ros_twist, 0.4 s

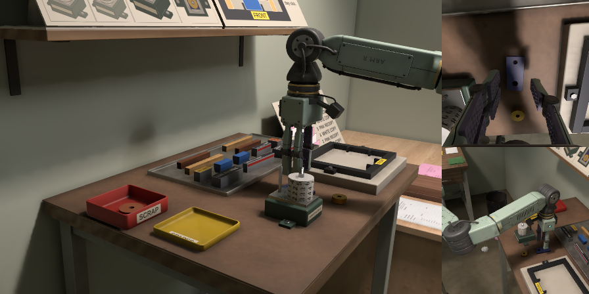R 684 -260 62, -1 0 -100, -2 -100 0, 45. Camera 260 530 348, 60 -75 -27, -78 -63 1

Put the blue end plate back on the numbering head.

twist: {linear: {x: 0.001, y: 0.001, z: -0.004}, angular: {x: 0.00, y: 0.00, z: 0.00}}
gripper: {position: 0.045}
